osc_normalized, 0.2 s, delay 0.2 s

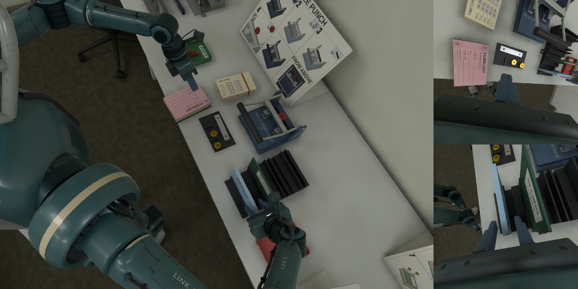R 325 -444 901, 27 53 -81, 89 -45 1, 35. L 495 -67 985, 3 -43 -90, -42 -83 37, 0. Base. Camera 113 -405 1745, 33 19 -93, 61 -79 5

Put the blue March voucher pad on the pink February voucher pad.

[0.000, 0.000, 0.000, 0.000, 0.000, 0.000, 0.35, 0.000, 0.000, 0.000, 0.000, 0.000, 0.000, 0.99, 0.000, 0.000, 0.000]
